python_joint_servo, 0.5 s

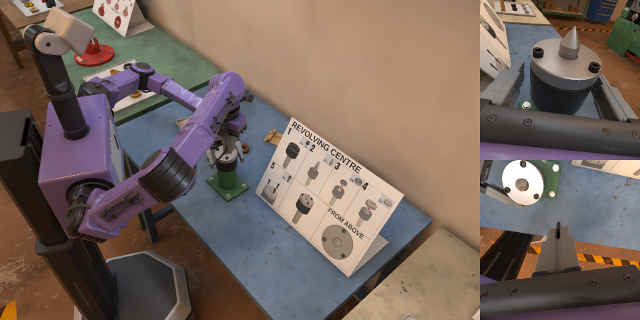R joints 137 23 64 95 101 101 -17, 455 -54 1070, 0 0 -100, 71 -70 0, 4. L joints 61 58 102 109 141 44 -99, 462 30 926, 1 -98 -19, -100 -1 0, 94. Torso joints 682. Base. Camera 282 -899 1883, 17 68 -71, 97 -25 -1
right.servo_j([2.397, 0.394, 1.117, 1.658, 1.764, 1.769, -0.295])
right.gripper.move(0.004)
left.servo_j([1.065, 1.004, 1.778, 1.906, 2.469, 0.766, -1.725])
left.gripper.move(0.094)
torso.move(0.682)
base.move(0.000, 0.000, 0.000)

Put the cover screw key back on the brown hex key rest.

right.servo_j([2.398, 0.394, 1.118, 1.658, 1.764, 1.769, -0.294])
right.gripper.move(0.000)
left.servo_j([1.048, 1.147, 1.840, 1.941, 2.495, 0.892, -1.855])
